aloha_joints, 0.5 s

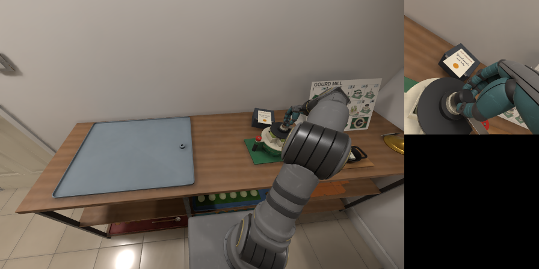R joints 29 22 -19 84 37 52 -44, 478 -288 206, 0 14 -99, 96 -26 -4, 17, tips 13 24 105, 20 55 105, 6 52 105. Torso joints 490. Base. Head -6 47. Camera 19 150 662, 68 -7 -73, -10 -99 0
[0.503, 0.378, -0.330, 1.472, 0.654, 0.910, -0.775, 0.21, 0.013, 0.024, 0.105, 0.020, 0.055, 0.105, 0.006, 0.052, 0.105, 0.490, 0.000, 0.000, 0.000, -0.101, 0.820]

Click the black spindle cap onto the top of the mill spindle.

[0.522, 0.388, -0.317, 1.496, 0.692, 0.894, -0.810, 0.00, 0.016, 0.047, 0.097, 0.019, 0.044, 0.102, 0.005, 0.042, 0.100, 0.490, 0.000, 0.000, 0.000, -0.103, 0.820]
